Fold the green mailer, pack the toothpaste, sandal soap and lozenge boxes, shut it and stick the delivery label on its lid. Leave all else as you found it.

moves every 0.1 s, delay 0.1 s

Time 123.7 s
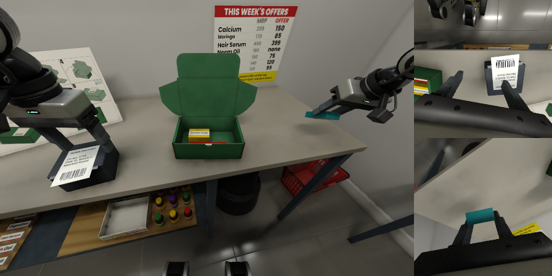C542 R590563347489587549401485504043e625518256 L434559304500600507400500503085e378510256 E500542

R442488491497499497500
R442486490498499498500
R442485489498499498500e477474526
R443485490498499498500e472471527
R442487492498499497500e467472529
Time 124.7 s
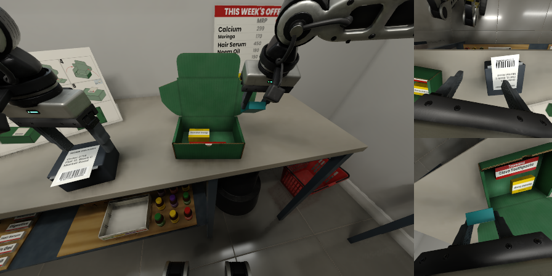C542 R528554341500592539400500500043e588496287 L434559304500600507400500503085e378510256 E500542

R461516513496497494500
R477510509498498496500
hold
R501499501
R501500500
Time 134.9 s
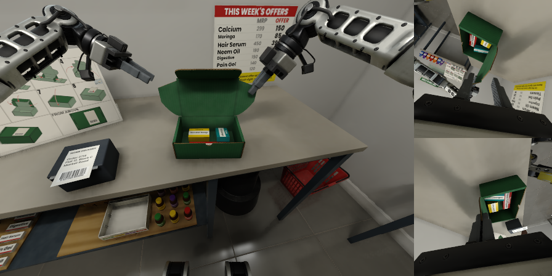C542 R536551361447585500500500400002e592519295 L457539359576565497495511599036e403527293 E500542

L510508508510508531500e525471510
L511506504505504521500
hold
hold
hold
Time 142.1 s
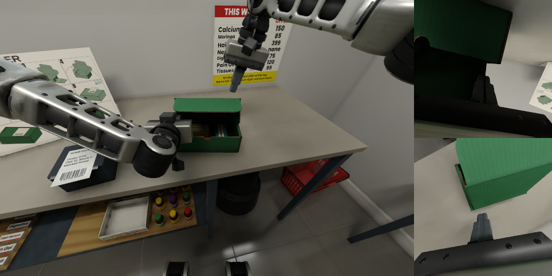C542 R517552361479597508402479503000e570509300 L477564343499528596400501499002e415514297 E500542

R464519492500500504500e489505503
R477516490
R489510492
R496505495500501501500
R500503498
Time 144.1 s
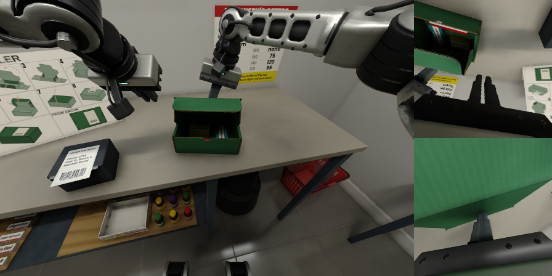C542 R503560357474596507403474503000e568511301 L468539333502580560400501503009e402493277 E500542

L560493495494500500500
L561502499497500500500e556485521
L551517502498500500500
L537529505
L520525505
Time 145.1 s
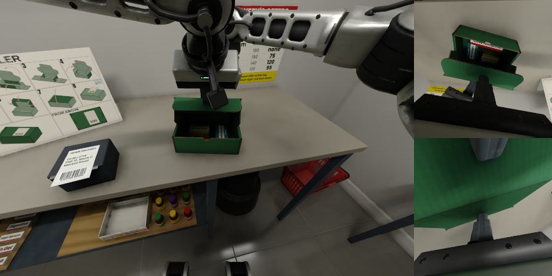C542 R503560357474596508403474503000e568511301 L500544333501585553400500503000e429489290 E500542

R501502498 L500509497500501500500
R502503496500501500500 L500520495500502500500
R502504495500502500500 L500526496
R501504496 L500526499
R500505495 L500526501
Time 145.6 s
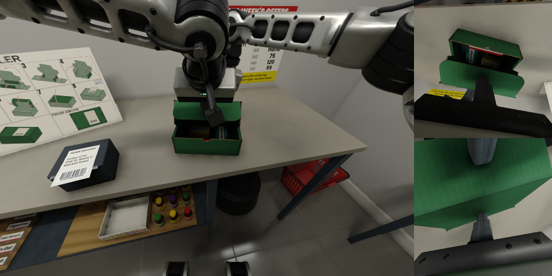C542 R504561355474596508404474505000e570511301 L500554331502585553400500505000e429492292 E500542

R500506495 L500524502
R500507494 L500523502e504507505
R500508495 L500523504e504506505
R500508496 L500520505
R500508496 L500515505
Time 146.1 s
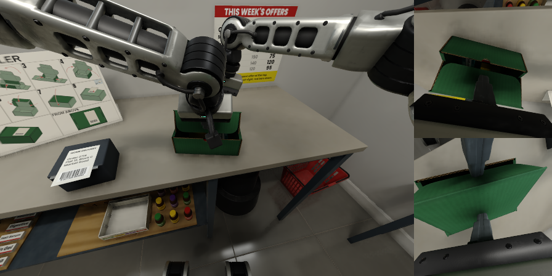C542 R504564353474596509404474505000e572511301 L500566332503585553400500505000e431496295 E500542

R500509496 L500512502
R500509496 L500510499
R500509496 L500508497
R500509497 L500505497
hold
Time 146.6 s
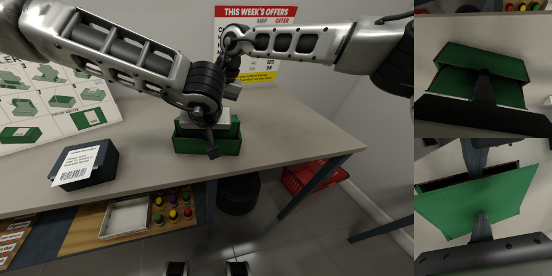C542 R504567351474596509404474505000e573512301 L501571330503585552400500505000e432498297 E500542

hold
R500503499
hold
L499498501
L498493493
R500503499 L494487486499500500500
R500505498 L480484489493500501500
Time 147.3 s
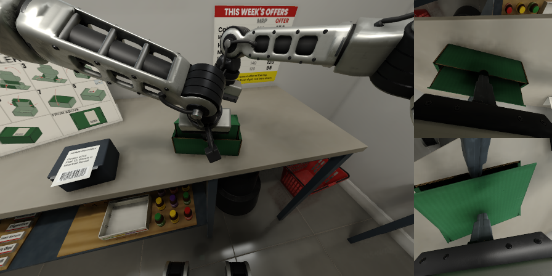C542 R504568351474596508404474505000e573512301 L500570329503585552400500505000e431498296 E500542

R500508497 L465485497485500501500
R500509497 L454486504479500501500
R500509498 L450486507477500501500
R500508498 L448486508477500501500
R500508498 L452487508478500501500
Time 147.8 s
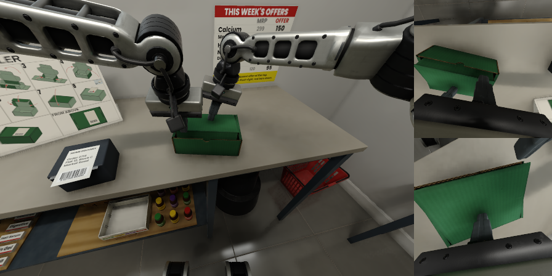C542 R504571350474596508404474505000e574513301 L479562328501597523400500505000e410501289 E500542

R500509499 L470492505486500501500
R501509499 L489497502
R501509500
R500509500
R500507500 L501501501500500500500
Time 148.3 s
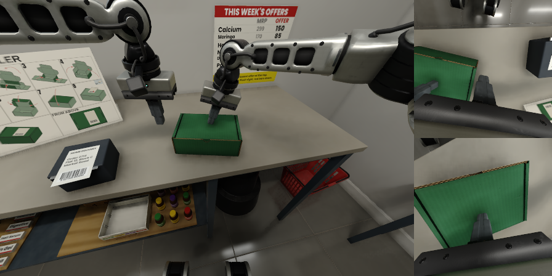C542 R504574350474596508404474505000e575515301 L468559330500600507400500505000e406503288 E500542

R500505500 L501501501
R500496500
R501486500500499499500
R505480502502490499500
R509481504504480498500
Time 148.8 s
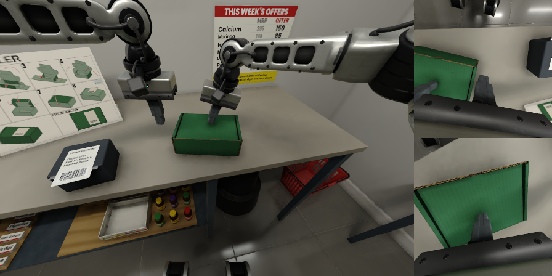C542 R504570349475596508403475503000e575513300 L468559330500600507400500505000e407503288 E500542

R513485506505471498500 L500500500
R516488506506466497500
R518489506507464497500
R518489506507463497500
R517490506507463497500
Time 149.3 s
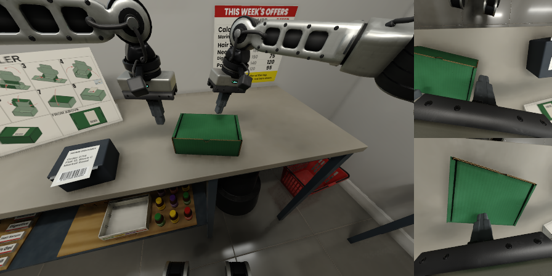C542 R512563352476597504417482447000e577514300 L468559329500600507400500505000e407503288 E500542

R517490506507463496500
R517490506507463496500
R517489506506463497500
R518490506506463497500
R516490506506465497500
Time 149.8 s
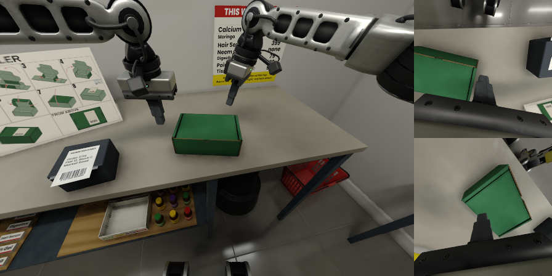C542 R521557356480598501469494405000e577514300 L468559329500600507400500505000e407503288 E500542

R510494504504478497500
R503498501502492499500
R500500500
hold
B500500501
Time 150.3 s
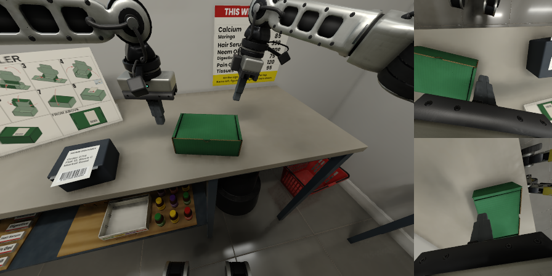C542 R525555357482598501495500400000e577514300 L468559329500600507400500505000e407503288 E500542

B499500508
B497500520
R499500500 L499500500 B494500535
B491500549
R498500500 B490499560
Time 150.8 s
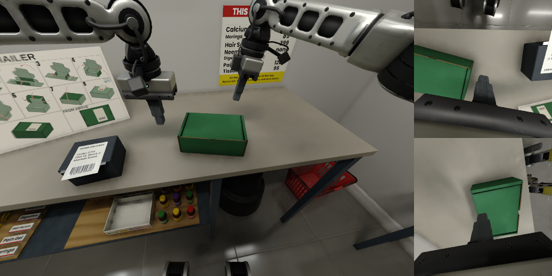C542 R524555357482598501494500400000e575514301 L468559329500600507400500505000e405503285 E500542

L499500499 B489499568
B488499573
B487499574
B488499573
B489499568
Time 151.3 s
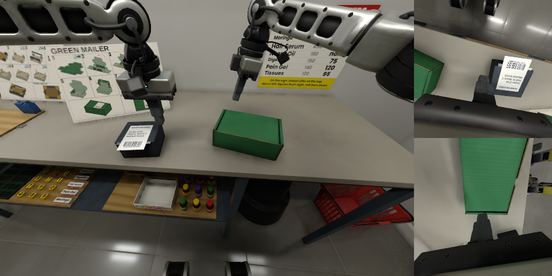C542 R524555357483598501495500400000e575514301 L468559329500600507400500505000e404503285 E500542

R500500500 B490500561
B492500550
B494500538
B496500523
R502500500 L501500501 B498500509
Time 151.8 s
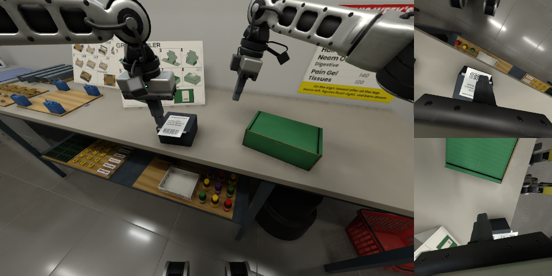C542 R524555357483598501494500400000e577514300 L468559329501600507400500505000e406503288 E500542

R502500500
hold
L501500500
hold
hold
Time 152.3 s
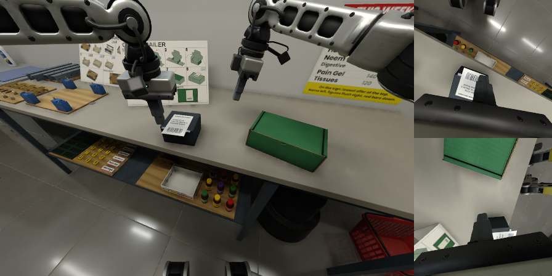C542 R525555357482598501494500400000e577514300 L468559329500600507400500505000e407503288 E500542

L500501500501502500510
L499504502508514497508
L498507503516527494508
L497508503520533493500
L498508503521534493506
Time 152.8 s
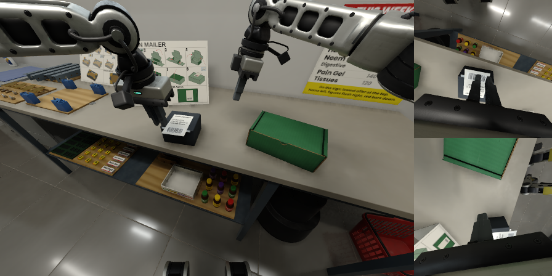C542 R525555357482598501494500400000e577514300 L468561330509597521405503531011e401505286 E500542

L500508502521534493500
L500508501520534493506e470524475
L500508500520534493500e473523473
L499507500521534494503
L498507501524531496500
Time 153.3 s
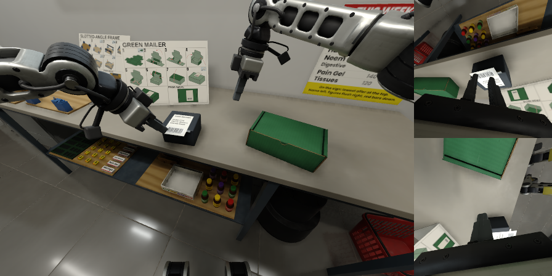C542 R525555357482598501494500400000e577514300 L468565331545580540446488583026e382520270 E500542

L498506501527528498500
L498506501531523501500
L497506502535519502500
L497505501536518502500
L497505501536517502500
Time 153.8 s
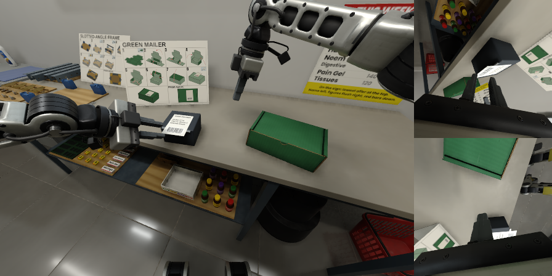C542 R525555357482598501494500400000e577514300 L466569332564552556483438577026e374531257 E500542

L497505500537517502500
L498505499537517503500
L497504499536517503500
L498504498534516502500e501499506
L499502497521511501500
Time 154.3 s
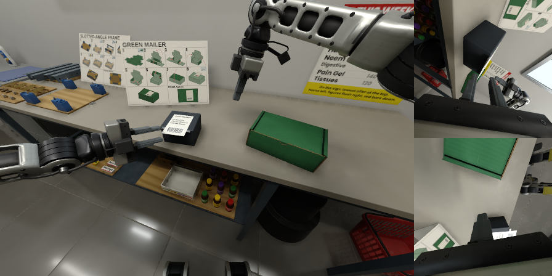C542 R525555357482598501494500400000e577514300 L465571331581516556503403524026e373534253 E500542

L500501498508504500500
hold
hold
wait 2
L500499501
L500499502
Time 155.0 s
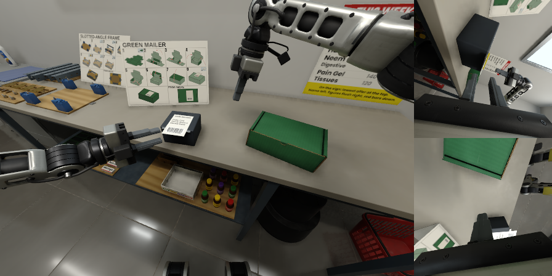C542 R525555357482598501494500400000e577514300 L465572331583512555504401517026e373535254 E500542

hold
hold
hold
L508501505500499500500
L515503509
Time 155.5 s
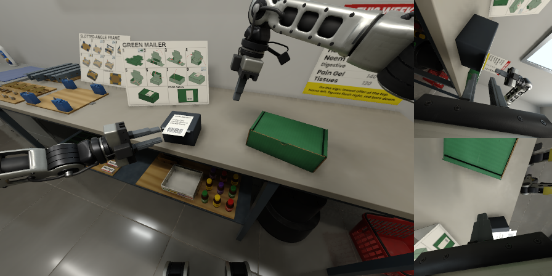C542 R525555357482598501494500400000e577514300 L466571332583512555503401517026e374535255 E500542

L516503510499499500500
L512502508
L510502507
L510502506
L506501504
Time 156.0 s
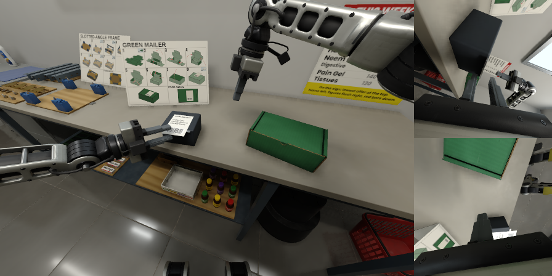C542 R525555357482598501494500400000e577514300 L473573336582513556503402518026e377539262 E500542

L502500501
hold
L500500500500500500474
L500500500
hold
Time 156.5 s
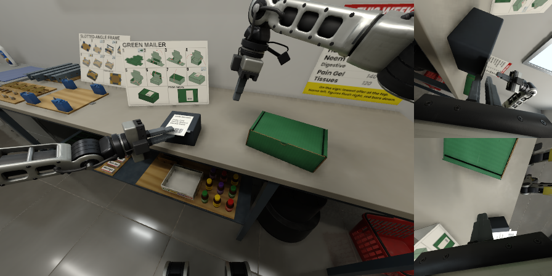C542 R525555357482598501494500400000e577514300 L473573337582513556503402518000e377539263 E500542

hold
hold
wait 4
L499501499
hold
hold
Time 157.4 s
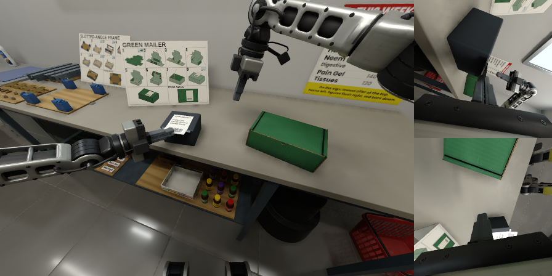C542 R525555357482598501494500400000e577514300 L473573337582513556503402517000e377539263 E500542

R527500492500506500500 L499491496
R554500484500512500500 L498482493
R568499481500515500500 L499473490
R563500482500514500500 L500472490
R547500486499510500500 L505480493500501500500
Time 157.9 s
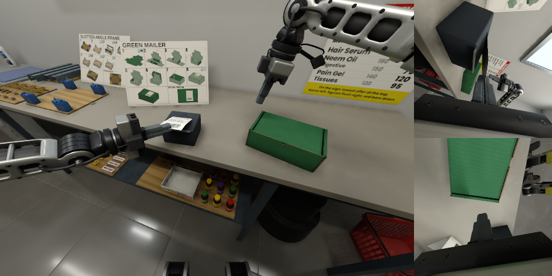C542 R549555350483598505476501403000e599515289 L473563333582513556503402518000e375536258 E500542

R531500490499507500500 L512489497
R521500494500505500500 L516494499499502500500
R520500494500504499500 L516495498498503501500
R521500494500504499500 L517494497499503501500
R523501494499505500500 L517495497499502500500e507530505
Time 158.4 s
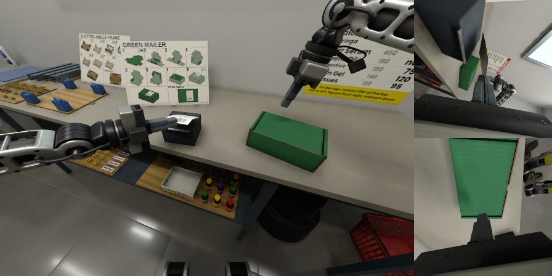C542 R563555346484598506466501406000e608517282 L480559332584515552505402519000e376538261 E500542

R536500490499508500500 L532497499498503501500e516545518
R553500485500512500500 L552499501496505502500
R565501482500514500500 L565498503495507501500
R565501481500514500500e524506464 L568498502495508501500
R543500487500509500500 L567499501496508502500
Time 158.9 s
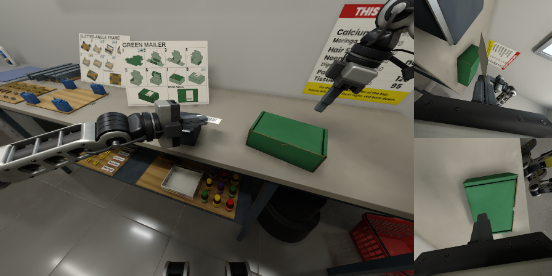C542 R590555338485598509447500415000e620520266 L507558332589520542510404525000e393558280 E500542

R517500495500504500500 L567499500496507502500
R502500500 L567500501495507502500e557501538
L568500501495508502500e560491535
L568499501496508503500
L567500501496508503500
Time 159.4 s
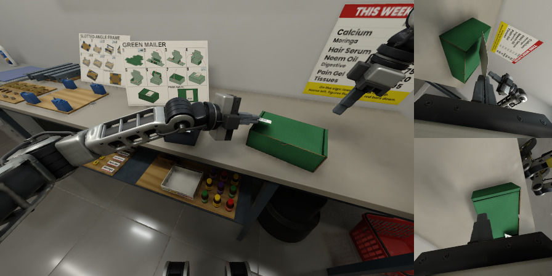C542 R594555336485598510444500417000e621520264 L543558332593527527518407532000e424558299 E500542

L567500501496508502500
L565499501496508502500
L544499500497505501500
L518499501
L501500502
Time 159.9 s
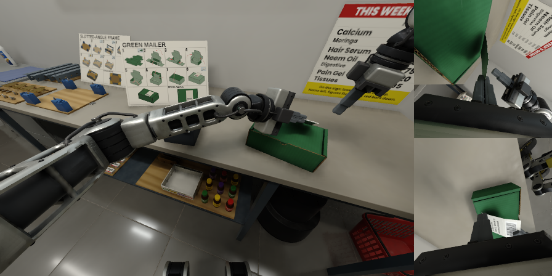C542 R594555336485598510444500417000e621520264 L569558332594530515524410536000e449552304 E500542

hold
hold
hold
hold
L500500502
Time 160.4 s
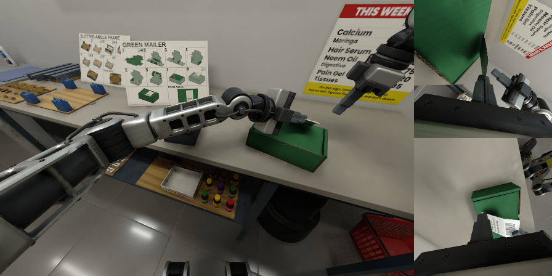C542 R594555336485598510444500417000e621520264 L569558332594530515523409535000e449552304 E500542

hold
hold
hold
L498508498495500504500
R499501501 L497517496491500507500
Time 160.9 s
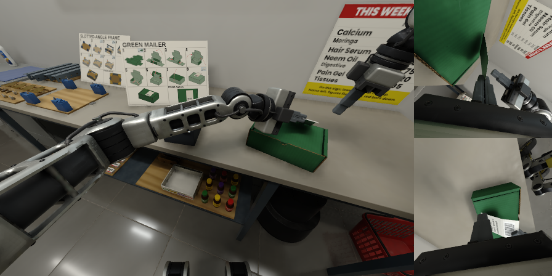C542 R594555336485598510444500417000e621520264 L569559332593532514525411538000e449552304 E500542

R489506507 L497520495490500507500
R478513513 L497519496490500507500
R472517516 L497518497490500506500
R472517516 L498516497492500505500
R476519514 L499510498495500503500
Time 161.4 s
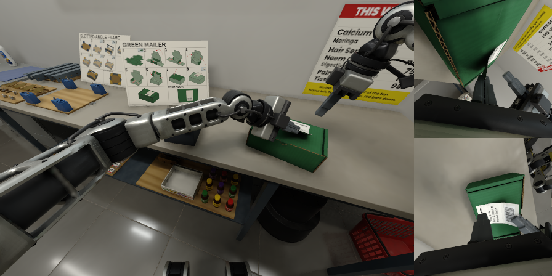C542 R584562343485598510444500417000e617521271 L567568330589545508535422552000e450552304 E500542

R481521511 L500504499
R489523506500500500500
R496523502
R500519500
R501514500
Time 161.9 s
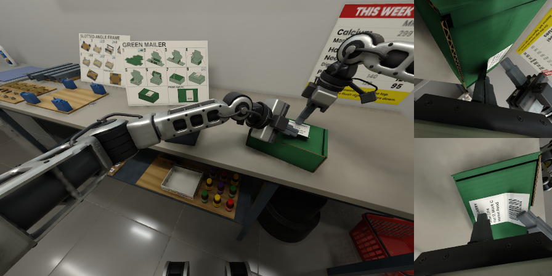C542 R578573346485598509444500417000e616524275 L567569330588546507536423554000e451553304 E500542

R500507500
hold
hold
L500498500500500500510
L500497500500500500509
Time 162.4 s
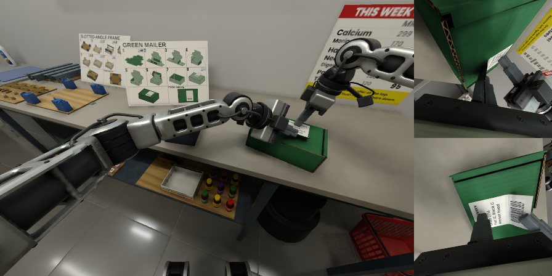C542 R578573346485598510444500417000e616524275 L568570330588546507536423553000e451553304 E500542

hold
L499497499
L492494499
L486493500
L483491500
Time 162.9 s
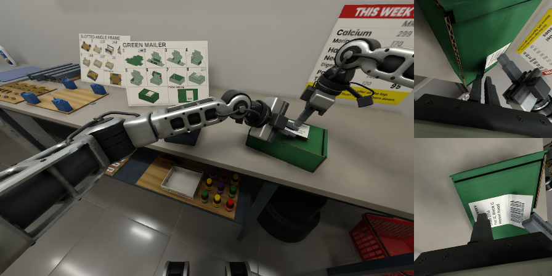C542 R578573346486598510444500417000e616524275 L565567330588546507536423553009e448551304 E500542

R501505500 L483491499500500500507
R501498500 L482489499
R499491498 L481488499500501500507
R491489488 L481487499
R485493477 L482487498
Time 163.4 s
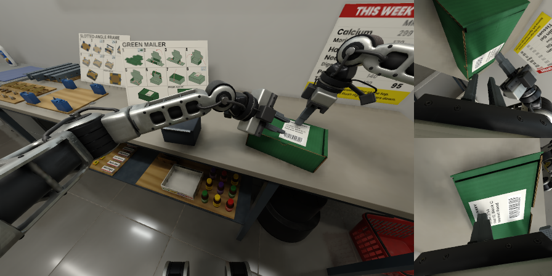C542 R577571344485598510444500417000e616523274 L555561329588546507536423553023e438549304 E500542

R487501480 L489492499
R493507489 L496497500
R497512496
R499512499e500500500
R500507499
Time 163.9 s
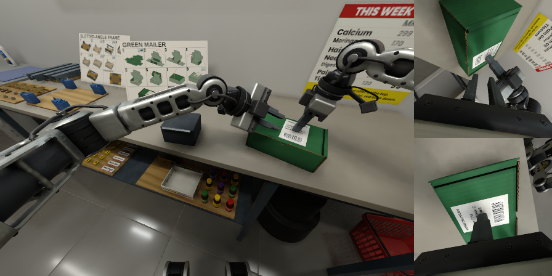C542 R573574338485598510444500417000e618524271 L552559329588546507536423553023e435548304 E500542

R500503500
R500497500
R499490497
R492488487
R485493478
